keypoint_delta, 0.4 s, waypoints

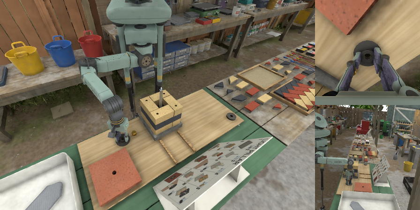R -181 679 434, 0 100 -1, -97 0 23, 34. Base. Camera 715, 1 70 71, 100 -1 0

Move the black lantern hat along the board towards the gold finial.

R501501498513501499483500507 B500500500
